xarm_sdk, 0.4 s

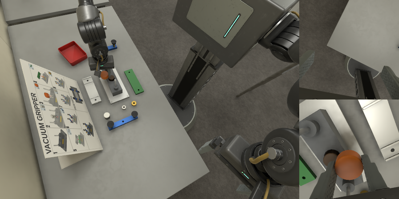R 486 -256 102, -1 0 -100, 86 -51 0, 41. L 532 343 434, 0 0 -100, 0 -100 0, 110. Base. Camera 714 206 840, -38 -25 -89, -73 67 12
right.set_servo_cartesian([486.4, -256.5, 102.4, -179.7, 0.2, 59.2])
right.set_gripper_position(313)
left.set_servo_cartesian([531.9, 342.8, 434.2, 179.9, 0.0, 0.0])
left.set_gripper_position(850)
base.move(0.0, 0.0, 0.0)

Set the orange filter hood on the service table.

right.set_servo_cartesian([527.6, -346.2, 76.8, -179.9, 0.1, 59.2])
right.set_gripper_position(253)
left.set_servo_cartesian([532.6, 342.1, 434.1, 180.0, 0.0, 0.0])
